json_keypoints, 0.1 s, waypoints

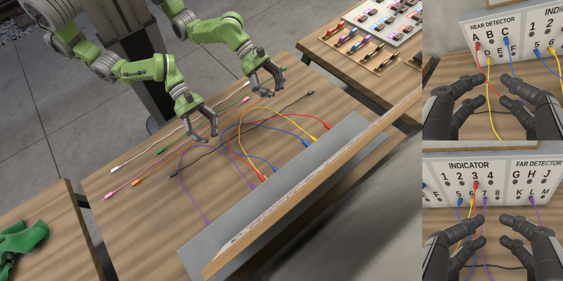R 611 -37 161, 87 -1 -49, -1 -100 0, 20, tips 18 -18 146, 18 18 146, -18 18 147, -18 -18 147. L 610 243 163, 87 7 -50, -4 -98 -21, 20, tips 18 18 147, 18 -18 147, -18 -18 147, -18 19 147. Base. Camera 875 -154 710, -40 19 -90, 59 80 -10
{"right": {"points": [506.4, -35.0, 219.7, 611.2, -16.8, 160.6, 610.6, -56.6, 160.7], "thumb": [18.4, -18.3, 146.2], "index": [18.4, 17.5, 146.4], "middle": [-18.4, 17.9, 146.8], "ring": [-18.4, -18.0, 146.7]}, "left": {"points": [506.4, 234.6, 222.1, 609.5, 223.9, 158.5, 610.9, 262.6, 166.7], "thumb": [18.4, 18.0, 147.0], "index": [18.4, -17.6, 146.6], "middle": [-18.4, -17.9, 147.0], "ring": [-18.4, 18.7, 146.7]}, "base": [0.0, 0.0, 0.000]}

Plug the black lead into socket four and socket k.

{"right": {"points": [508.1, -35.7, 219.1, 612.7, -17.7, 159.7, 612.1, -57.5, 159.9], "index": [18.4, 17.6, 146.7], "middle": [-18.4, 18.8, 146.3], "ring": [-18.4, -18.4, 146.8]}, "left": {"points": [508.7, 237.0, 221.5, 611.5, 227.4, 157.2, 612.6, 266.1, 165.3], "thumb": [18.4, 17.9, 147.0], "index": [18.4, -17.6, 146.7], "middle": [-18.4, -18.6, 146.8], "ring": [-18.4, 18.3, 146.6]}, "base": [0.2, 0.1, 0.000]}
